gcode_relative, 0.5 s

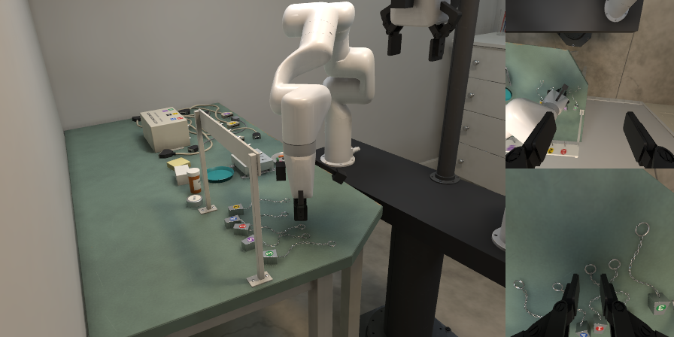R 496 24 56, 0 0 -100, 57 82 0, 29. L 342 192 424, 0 0 -100, 0 100 0, 89. Camera 1025 739 569, -45 -79 -41, -85 52 -7

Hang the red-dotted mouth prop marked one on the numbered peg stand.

T1 G91 G1 X0.2 Y0.7 Z-24.1
T2 G91 G1 X0.0 Y-0.1 Z0.0
